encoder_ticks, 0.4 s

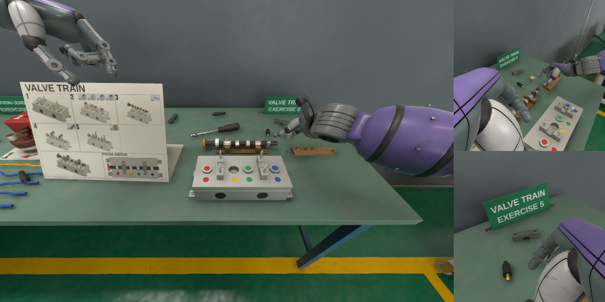R joints 113 58 -90 109 35 -58 126, 640 -200 100, 45 50 -75, 74 -68 -1, 34, tips 15 13 124, 15 81 126, 7 43 74, -10 40 66. L joints 107 52 -26 86 115 -104 19, 461 224 341, -41 -49 -77, -77 64 0, 25, tips 15 -19 125, 15 -75 125, 6 -43 74, -10 -40 66. Torso joints 368. Base. Head 0 42. Camera 188 0 413, 74 0 -67, 0 -100 0
3330,2703,1029,3285,2449,1394,3477,34,15,13,124,15,81,126,7,43,74,-10,40,66,3260,2639,1757,3024,3359,867,2269,25,15,-19,125,15,-75,125,6,-43,74,-10,-40,66,368,0,0,2048,2047,2530

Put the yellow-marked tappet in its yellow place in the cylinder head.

3248,2707,1055,3152,2323,1478,3615,34,15,13,124,15,81,126,7,44,73,-10,41,66,3261,2638,1757,3024,3359,867,2269,25,15,-19,125,15,-75,125,6,-43,75,-10,-40,66,367,0,0,2048,2047,2529
